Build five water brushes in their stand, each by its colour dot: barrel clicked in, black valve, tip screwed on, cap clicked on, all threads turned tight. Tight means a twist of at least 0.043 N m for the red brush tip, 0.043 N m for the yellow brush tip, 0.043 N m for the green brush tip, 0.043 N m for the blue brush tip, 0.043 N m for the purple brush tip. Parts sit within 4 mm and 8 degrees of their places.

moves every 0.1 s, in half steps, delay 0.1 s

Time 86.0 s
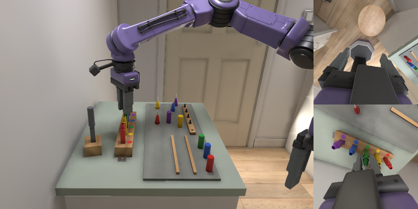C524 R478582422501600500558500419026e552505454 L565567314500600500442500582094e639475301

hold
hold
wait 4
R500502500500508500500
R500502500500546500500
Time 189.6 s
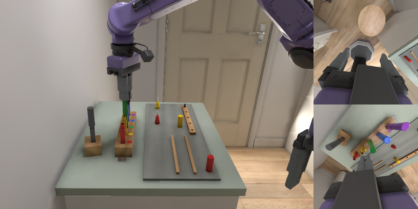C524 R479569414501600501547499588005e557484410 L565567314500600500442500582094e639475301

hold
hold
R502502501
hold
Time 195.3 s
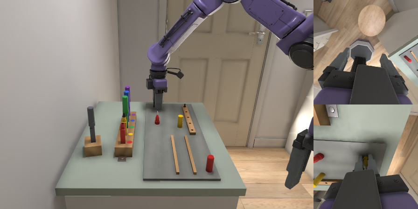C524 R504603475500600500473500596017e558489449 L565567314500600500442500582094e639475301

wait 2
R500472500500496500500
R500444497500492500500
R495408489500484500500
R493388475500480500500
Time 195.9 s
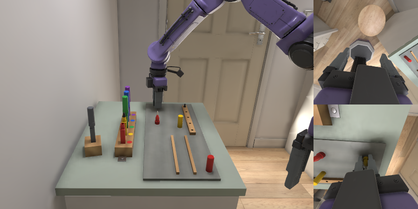C524 R504600475500600500472500596017e559487448 L565567314500600500442500582094e639475301

R485378460500476500500
R479380443500476500500e530446448
R469390426500474497500e520458441
R466400414500474497500e514466439
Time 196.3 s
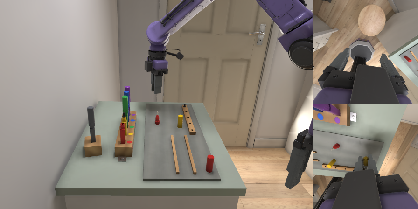C524 R502581470499600500460500592017e566478443 L565567314500600500442500582094e639475301

R461414400498474499500
R457426392500474500500
R455442384500476500500
R453452380500476500500
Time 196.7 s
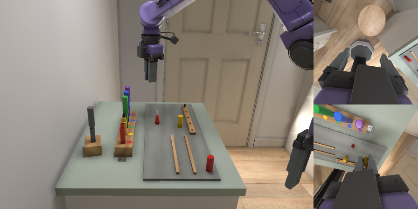C524 R496566455500600500448500585017e568473434 L565567314500600500442500582094e639475301

R451468376498474499500
R451482373498474499500
R451500373499474502500
R451520376499476502500
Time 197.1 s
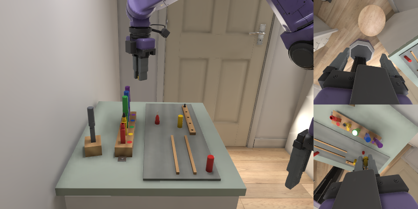C524 R489560438501600500437500578017e565474426 L565567314500600500442500582094e639475301

R456546387499476502500
R461568400499474502500
R471584430499474502500
R482582457499476502500
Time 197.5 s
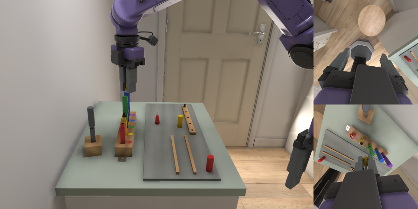C524 R481564418501600501427500568017e559480418 L565567314500600500442500582094e639475301

R493560483499484502500
hold
R501510498500496500500
hold
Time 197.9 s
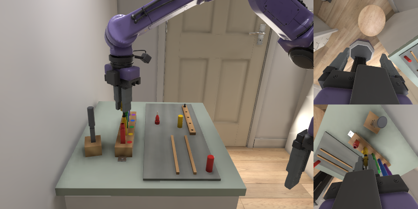C524 R478576411500600500419500559017e554486416 L565567314500600500442500582094e639475301

R500500500
hold
hold
R502506501499500509500
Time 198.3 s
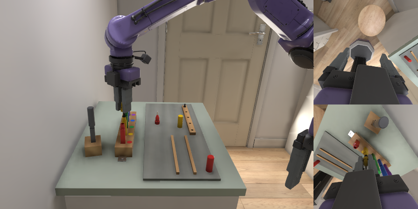C524 R478576411500600500419500558017e554486416 L565567314500600500442500582094e639475301

R503514502498500516500
R503520502500500517500
R502522501
R500522500
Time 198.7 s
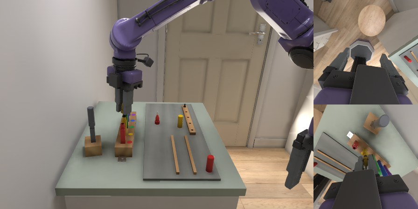C524 R478578411494600500419495558017e556484416 L565567314500600500442500582094e639475301

R498518499500494500500
R500512500503456500500
R500506500506410499500
R502504501509372501500
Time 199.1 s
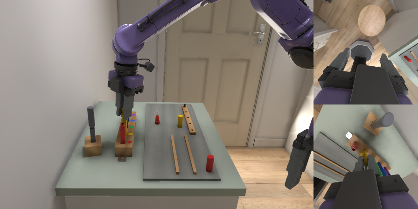C524 R478581411493600500416494554017e555485416 L565567314500600500442500582094e639475301

R500502500510358500500e497506549
R500500500512354501500
R501500498512354501500
R501500498512352501500
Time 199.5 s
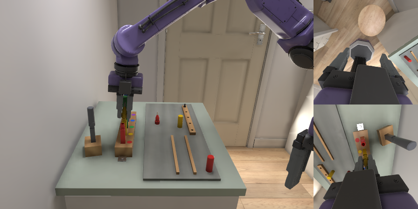C524 R478582411493600500402493483017e554486424 L565567314500600500442500582094e639475301

R500500500510352500500
R500500500510352500500
R500500500510354500500
R500500500510354503500
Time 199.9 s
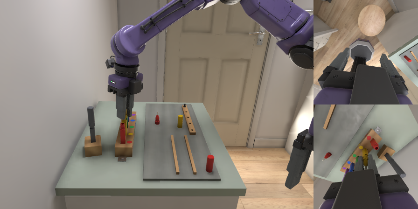C524 R478582411493600500446496416017e554489433 L565567314500600500442500582094e639475301

R500500500510354503500
R500500500512354501500
R501500498510360500500e491544550
R498504499506398492500e486550537
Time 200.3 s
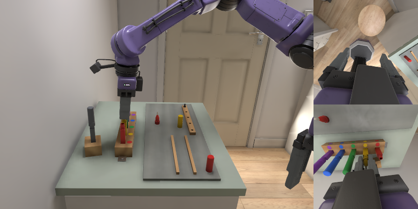C524 R478582411492600500525502403017e553493442 L565567314500600500442500582094e639475301

R498506499502450484500e479550515
R499506502499526484500
R500506500498586489500
R500504500500626497500
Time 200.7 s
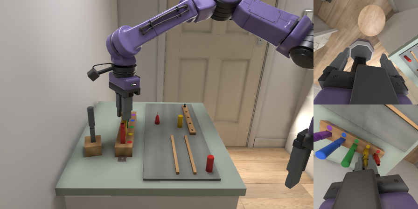C524 R478583411497600500563501422017e550500445 L565567314500600500442500582094e639475301

R501504498500642500500
R500504500500646500500
R500502500498646499500
R500502500498648499500
